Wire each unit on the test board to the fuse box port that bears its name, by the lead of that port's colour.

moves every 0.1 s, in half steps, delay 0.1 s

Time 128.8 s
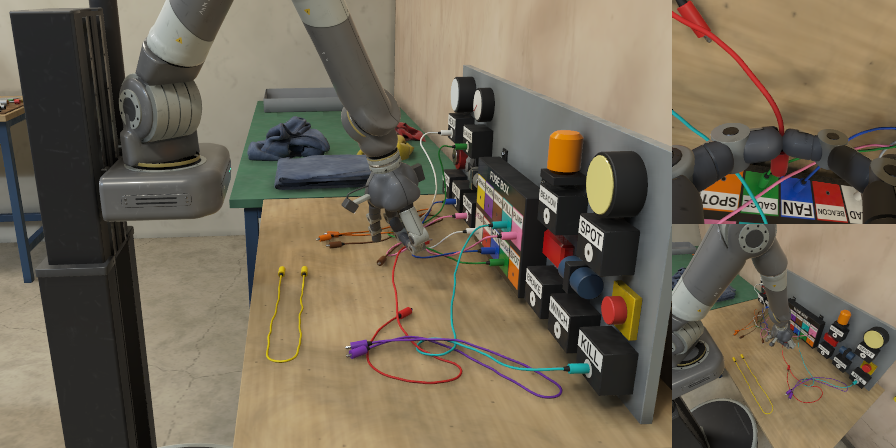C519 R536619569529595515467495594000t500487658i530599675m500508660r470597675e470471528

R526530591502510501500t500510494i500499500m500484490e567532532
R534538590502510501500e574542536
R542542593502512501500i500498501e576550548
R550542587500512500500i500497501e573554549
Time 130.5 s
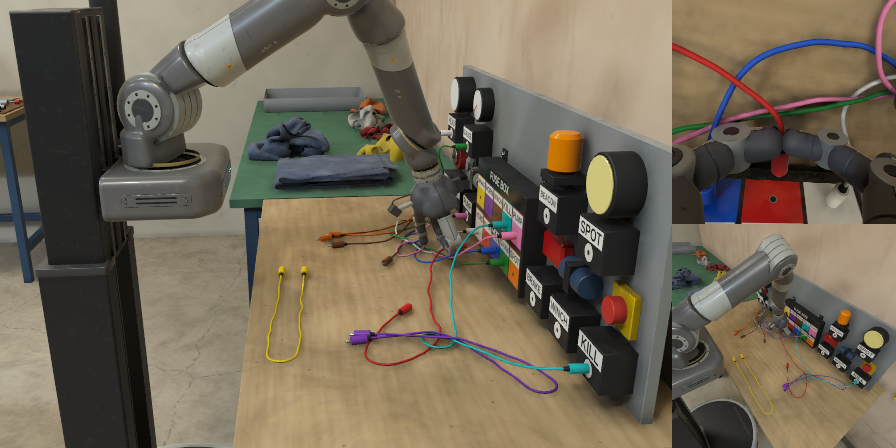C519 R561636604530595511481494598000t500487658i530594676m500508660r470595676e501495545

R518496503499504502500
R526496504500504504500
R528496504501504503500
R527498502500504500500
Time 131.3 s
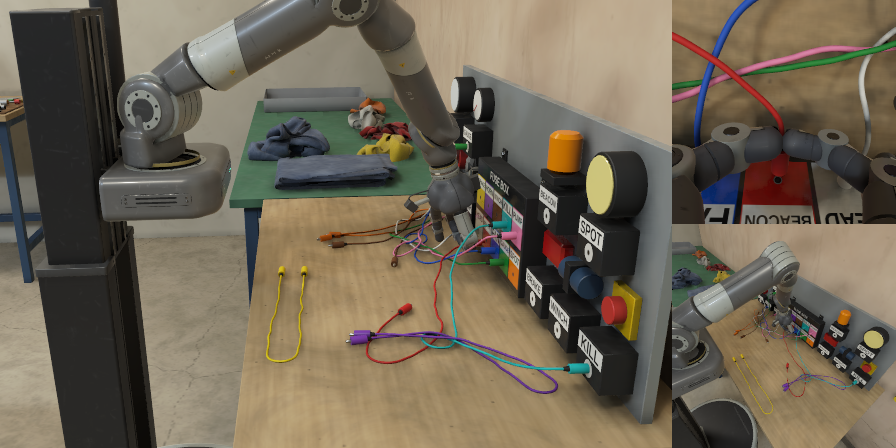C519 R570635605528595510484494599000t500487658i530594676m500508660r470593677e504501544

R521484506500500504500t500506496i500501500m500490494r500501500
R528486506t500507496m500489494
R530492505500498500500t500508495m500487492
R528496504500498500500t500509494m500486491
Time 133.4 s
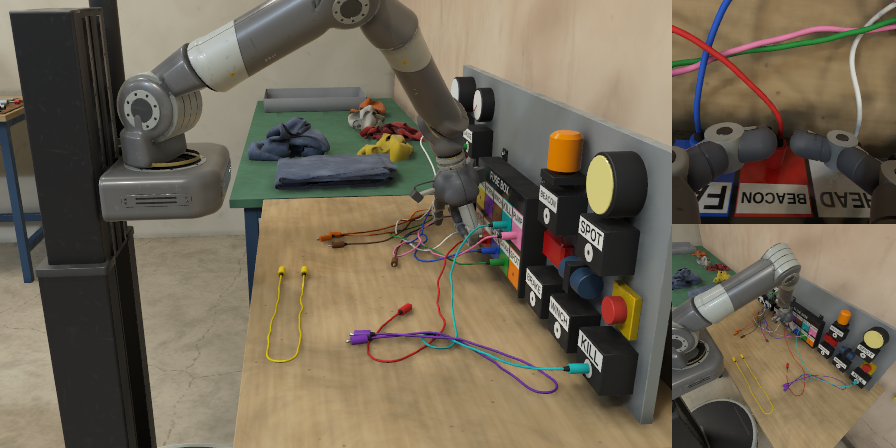C519 R571629606525596510484494598015t500480658i530622660m500518660r470620661e502498542

R460428492e456442481
R446414480500494500500i500503497e438432470
R436408465500488500500e423428456
R432414449500482500500
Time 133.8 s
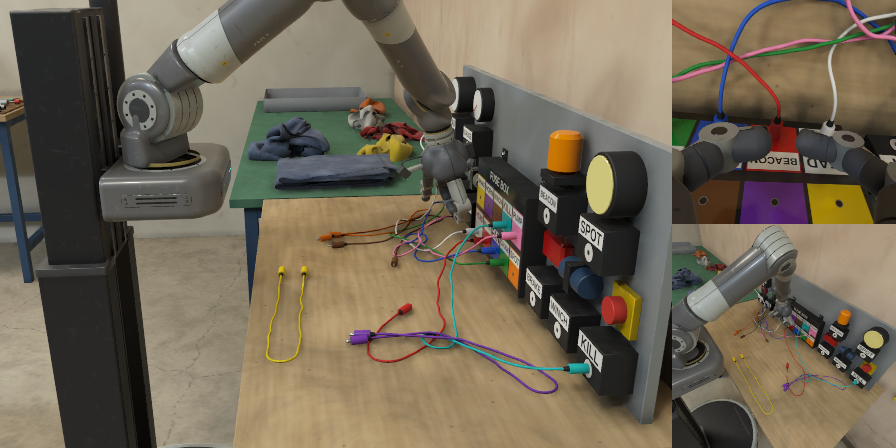C519 R563615604526596511482494598017t500479658i530624658m500519660r470624657e493487538

R433426434500478500500i500503497e401432456
R436446420500474500500t500501500e395434473
R440462411500470500500e400444477
R445480402500468500500e412464467
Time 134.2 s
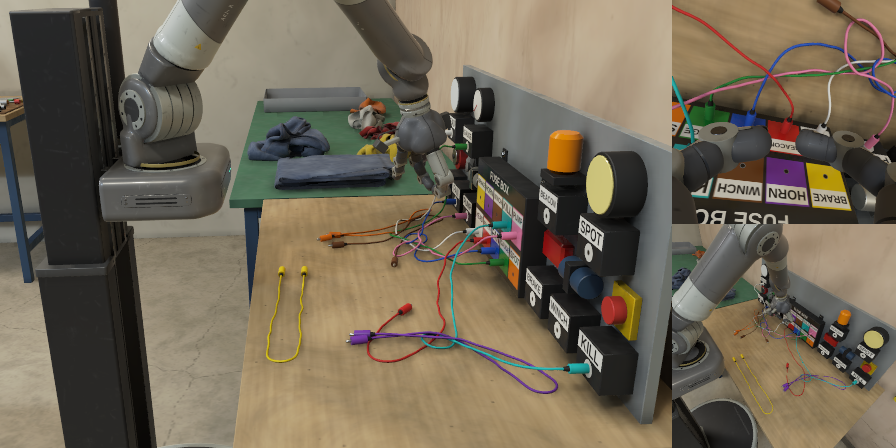C519 R547597588525596515464495593017t500479658i530622659m500519660r470624657e466469528

R452498396501466498500e428484454
R456516396501466498500e443508429
R462528398503466499500e457530409
R465542399503468499500e468546403
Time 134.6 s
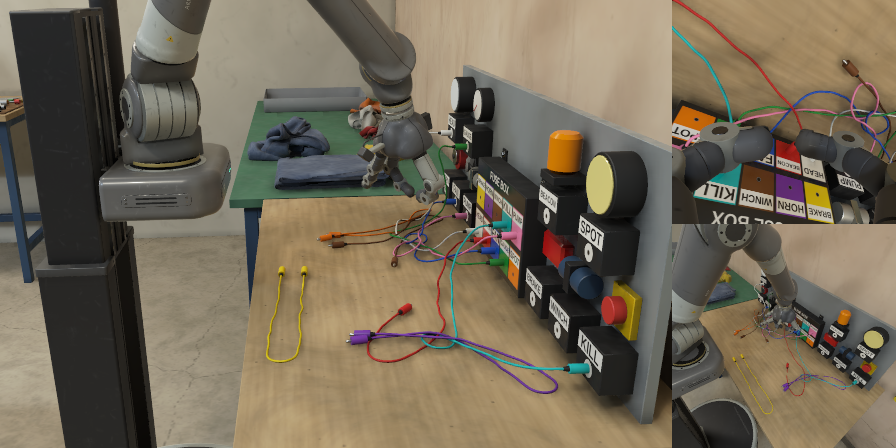C519 R536598566522595522441495581016t500479658i530622659m500519660r470624657e452469514

R470554403501470498500e476554405
R474568415501472498500e489560417
R480576428500476500500e502562432
R487576448500484500500
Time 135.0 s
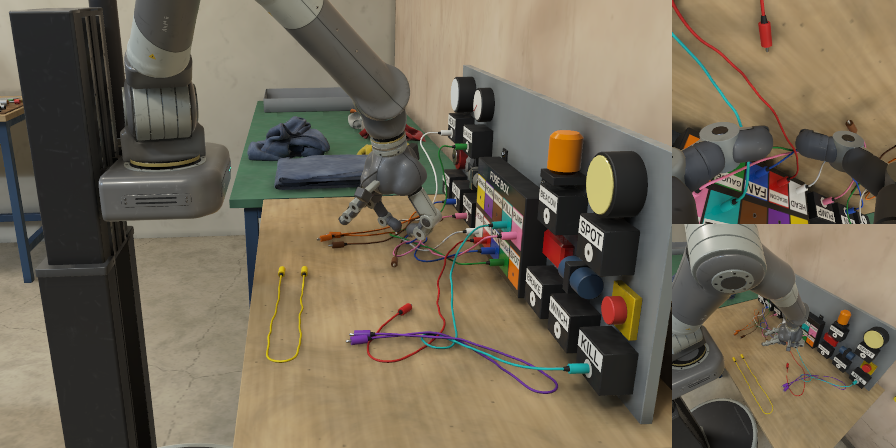C519 R530611546518594528424495565016t500479658i530622659m500519660r470624657e449483495

R493570467498492499500
R496556483
R498538493
R499520497500500500500
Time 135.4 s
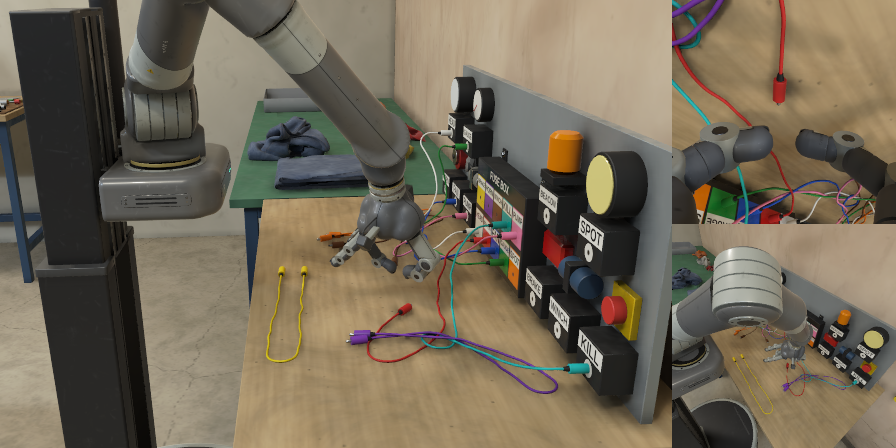C519 R528625540516594529420495560016t500479658i530622659m500519660r470624657e454490490

hold
hold
hold
hold
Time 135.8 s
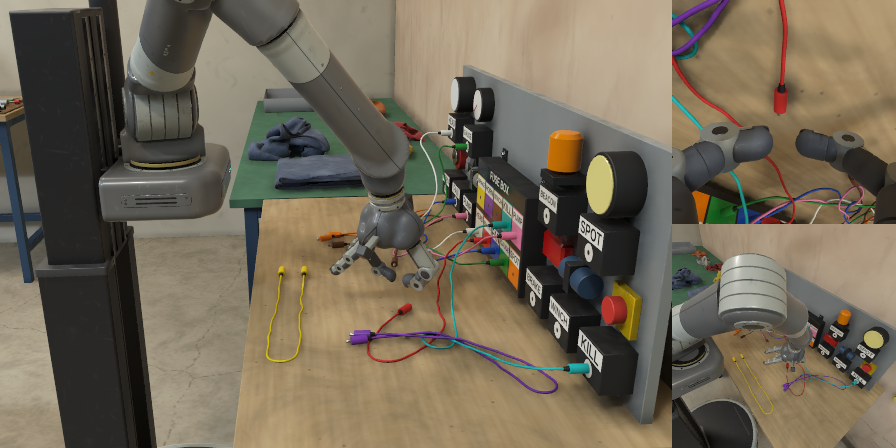C519 R528626539516594529420495560016t500479658i530622659m500519660r470624657e454491490

hold
R500516500500502500500
R499534502498504499500
R499550502
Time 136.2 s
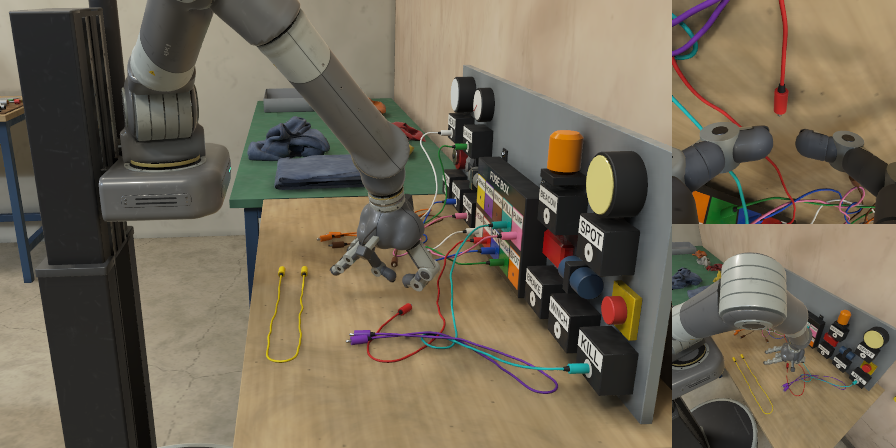C519 R528628539517594529421495561016t500479658i530622659m500519660r470624657e455491490

R499556502499502502500
R500550500
R500542500
R498530499
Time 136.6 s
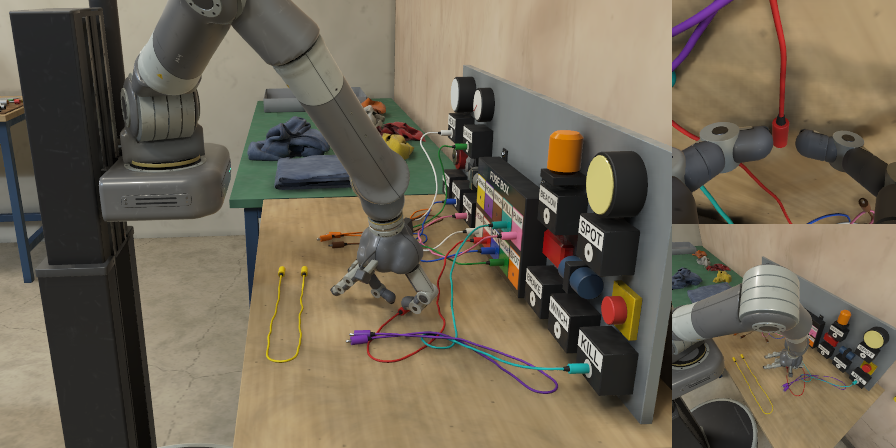C519 R528639540516594528422495562016t500479658i530622659m500519660r470624657e463496490

R498518499
R501508498
Ri500502498
R498504499t500499501i500503498
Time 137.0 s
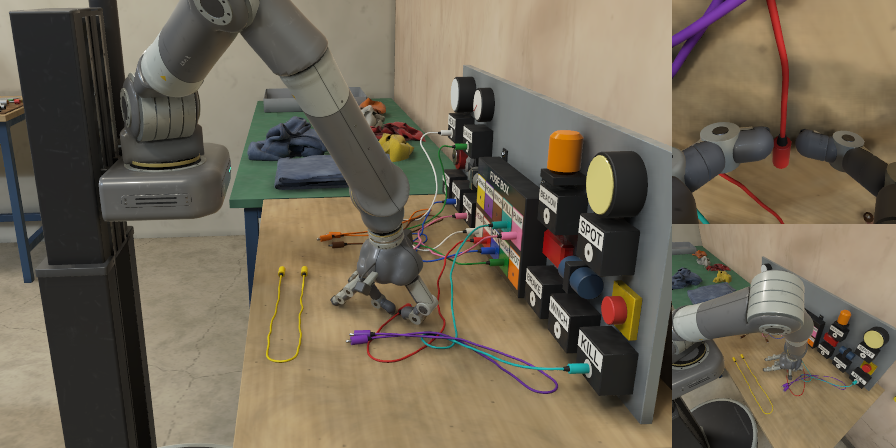C519 R528643540516595528422495562016t500480657i530623659m500519660r470624657e466498490

hold
Rt500502501m500496500
Rt500503501i500501499m500495500
R497504501500500500500t500503501m500495500
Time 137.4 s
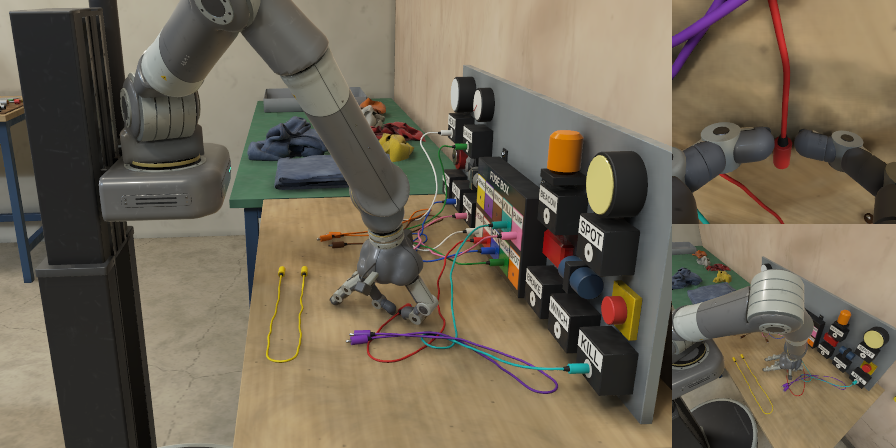C519 R528643540517595528422495562013t500481657i530625656m500517660r470624657e466498491

R497504501t500503501m500495500
Rt500503501i500499501m500495500
Rt500498501m500499500
Rt500501499i500497503m500495497r500498502
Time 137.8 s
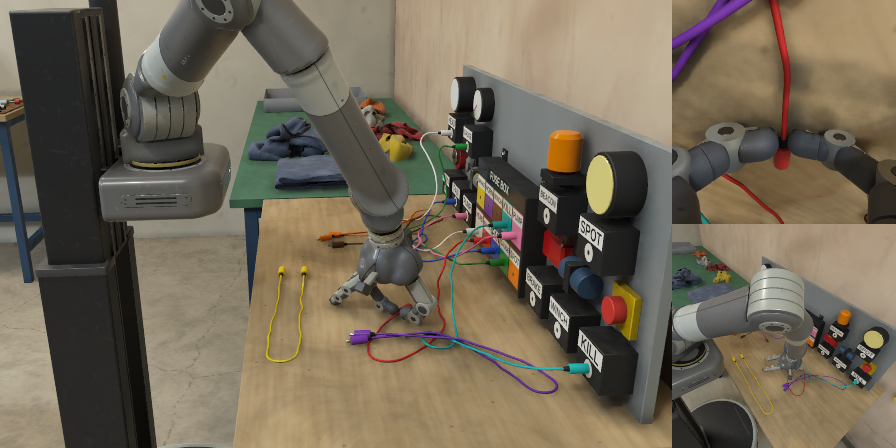C519 R528643539517595528422496562006t500484657i530625656m500512660r470624657e467498491

Rt500505497i500493506m500490494r500494505
R498500499t500508496i500493506m500486492r500493506
R495484496t500509496i500493506m500486492r500492506
R495464490i500492506m500487493r500492506
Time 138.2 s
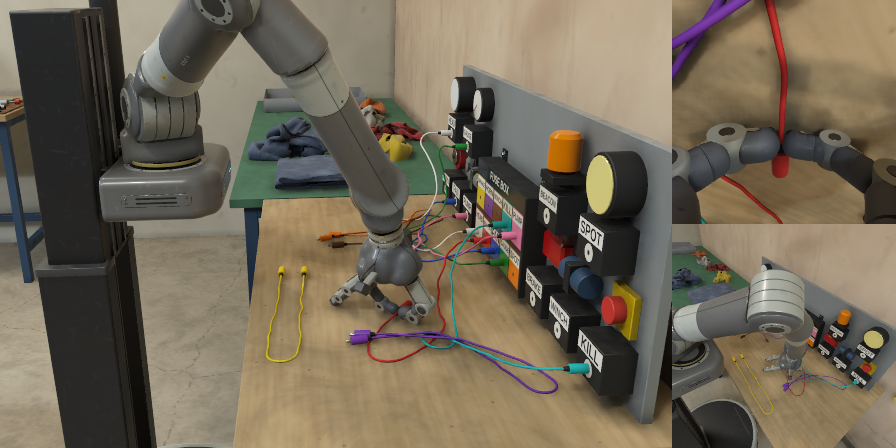C519 R528643539516595528422495562001t500485656i530622659m500509658r470619662e466498490

R495436479500506500500t500507497i500492506m500489494r500492506
R498412471500514500500t500504499i500492506m500493497r500492505
R510400467502522501500i500492505m500494498r500492505
R524396464502528501500t500505498i500492505m500492496r500492505
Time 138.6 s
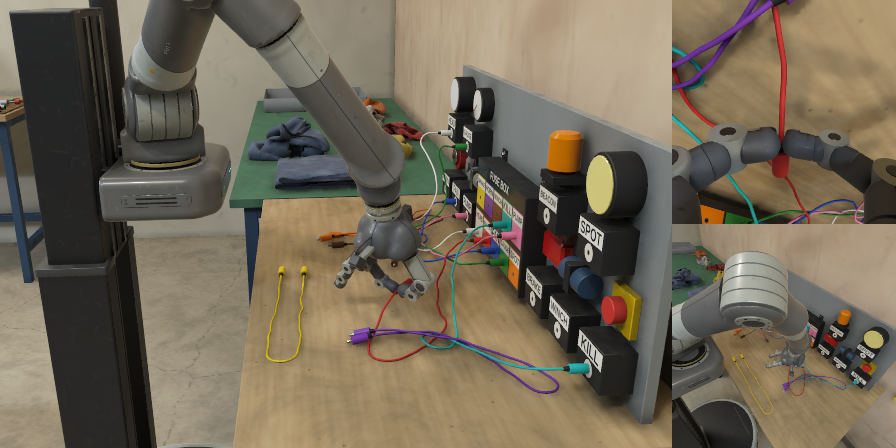C519 R528625533519595526428495570001t500485657i530610668m500509659r470608669e451488491

R539402464503534503500t500507497i500492505m500490495r500492505
R551410466503538503500t500508496i500492505m500488493r500492504
R564420471503540503500t500509496i500492504m500487493r500494503
R574430473503542503500t500510495i500495502m500485491r500495502
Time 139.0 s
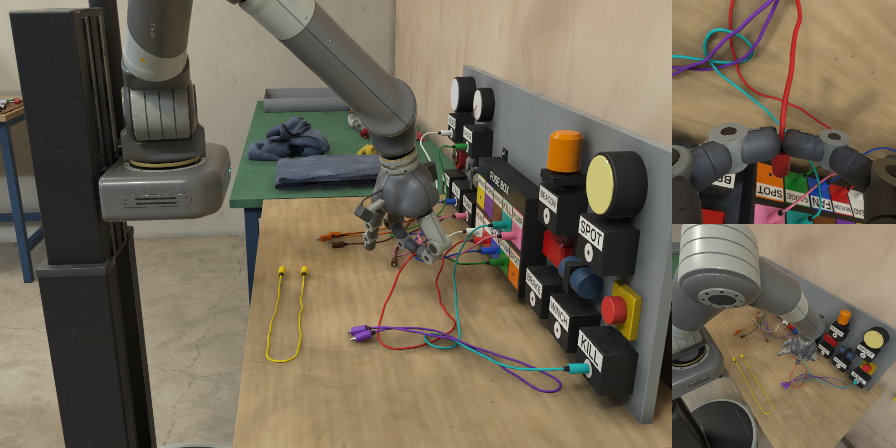C519 R539605526524595522451493587000t500486657i530600674m500509659r470598675e445479497

R582444475504542501500i500497501r500496502
R587456479504538501500i500496501
R582470486502528501500
R574484491500520500500
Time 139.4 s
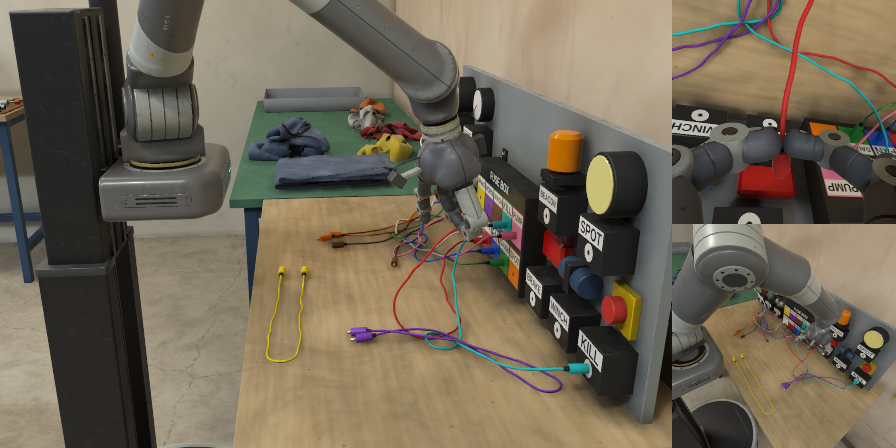C519 R557595521527595517476489597000t500486657i530595676m500509659r470595676e454478502

R557496496
R539502500
R520502499t500508496m500487493
Rt500505498i500499501m500491496r500499500
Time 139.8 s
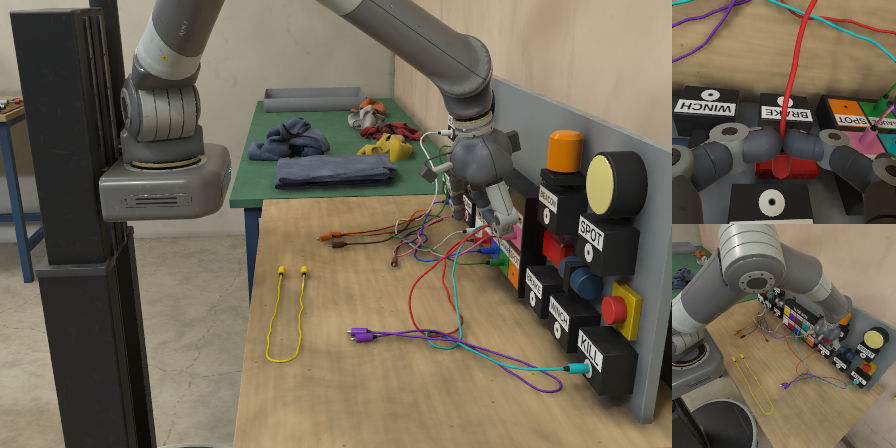C519 R566595521528595516480489598000t500486657i530594676m500509659r470594677e461481503

Rt500504498m500493497
hold
R502500501500502500500i500501500r500501500
R508500501501502498500
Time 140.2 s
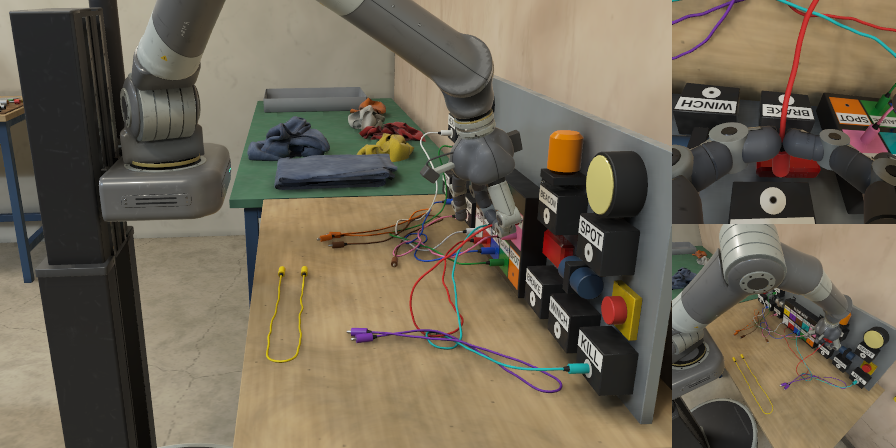C519 R566595521528595516481490598001t500486658i530594677m500509660r470594677e461481503

R517498500
R523498500
R530498501
R530498501501500498500
